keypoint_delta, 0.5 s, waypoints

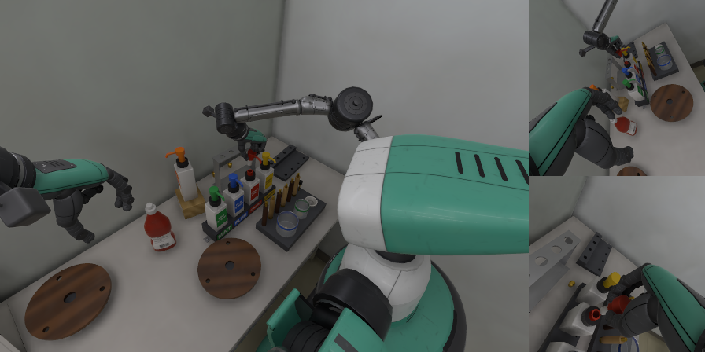R -14 529 655, 4 100 1, 67 -3 74, 14, tips 15 31 124, 23 58 125, 6 63 125, -10 42 58, -21 41 53. L -234 336 237, 0 100 0, -37 0 -93, 53, tips 16 -13 125, 24 -81 126, 7 -81 126, -10 -40 66, -21 -39 60. Base. Camera 800, 5 69 72, 100 -7 0

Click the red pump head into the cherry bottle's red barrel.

R484513505536497502515496482t500506498i500498499m500496499r500501499l500501499 L500500500499500496502500504t500500500i500499500m500500500r500500500l499500499 B500500500
